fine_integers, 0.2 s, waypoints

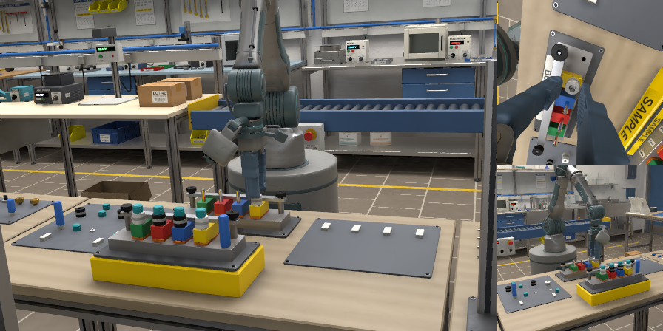R 477 2 91, 1 0 -100, 99 -15 1, 31. Base. Camera 1765 273 496, -95 -20 -25, -19 98 -6
47714,238,9080,23797,20369,143,3078,0,0,0

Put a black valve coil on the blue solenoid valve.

47395,-2006,11664,23798,20366,145,3078,13,-4,3
